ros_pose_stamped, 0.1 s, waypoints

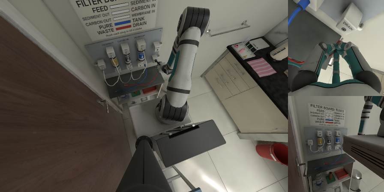R 567 -183 183, 71 0 -71, -22 -95 -22, 7, tips 0 -10 146, 10 -3 146, 6 8 145, -7 12 146, -12 -6 147. Base. Camera -5 167 1013, 34 -11 -93, -31 -95 0
pose: {position: {x: 0.5674, y: -0.1832, z: 0.1828}, orientation: {x: -0.912, y: 0.148, z: -0.379, w: 0.059}}
gripper: {position: 0.0065}
thumb: {thumb_x: 0.0000, thumb_y: -0.0101, thumb_z: 0.1459}
index: {index_x: 0.0104, index_y: -0.0034, index_z: 0.1458}
middle: {middle_x: 0.0058, middle_y: 0.0083, middle_z: 0.1452}
ring: {ring_x: -0.0072, ring_y: 0.0115, ring_z: 0.1458}
little: {little_x: -0.0120, little_y: -0.0063, little_z: 0.1465}
base: {forward: 0.0000, left: 0.0000, turn_left: 0.000}

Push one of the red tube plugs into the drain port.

pose: {position: {x: 0.5674, y: -0.1831, z: 0.1825}, orientation: {x: -0.911, y: 0.156, z: -0.378, w: 0.058}}
gripper: {position: 0.0000}
thumb: {thumb_x: 0.0000, thumb_y: -0.0062, thumb_z: 0.1440}
index: {index_x: 0.0044, index_y: -0.0014, index_z: 0.1428}
middle: {middle_x: 0.0037, middle_y: 0.0041, middle_z: 0.1430}
ring: {ring_x: -0.0040, ring_y: 0.0059, ring_z: 0.1428}
little: {little_x: -0.0058, little_y: -0.0014, little_z: 0.1423}
